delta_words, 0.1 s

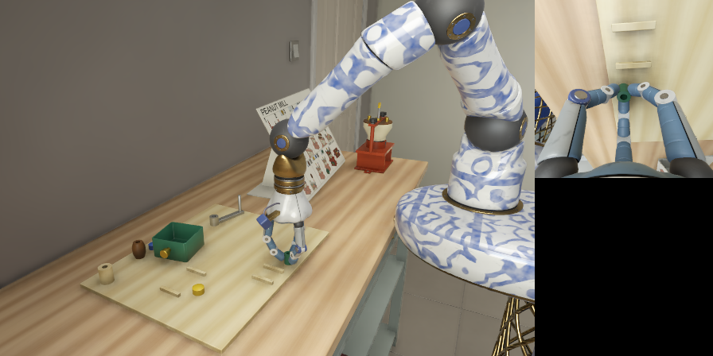R 38 444 719, 0 100 0, -44 0 90, 14, tips 0 -15 146, 13 8 146, -13 7 146. Base. Camera 475, -1 35 94, 100 2 0

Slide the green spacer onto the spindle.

R up 7 close 13t500510495i486492492m514493492
